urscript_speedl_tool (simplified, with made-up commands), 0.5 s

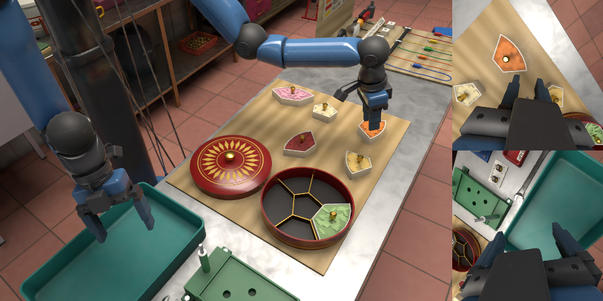R -249 574 375, 21 94 -27, -97 18 -13, 94. L 366 641 738, 21 98 0, 4 -1 -100, 32. Camera 747, -5 70 71, 100 8 0

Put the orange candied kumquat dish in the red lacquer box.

right: speedl(in_tool([0.000, 0.000, 0.000, 0.00, 0.00, 0.00]), a=5)
right: rq_move(0)
left: speedl(in_tool([0.057, -0.098, 0.044, 0.05, -0.06, -0.17]), a=5)
left: rq_move(168)
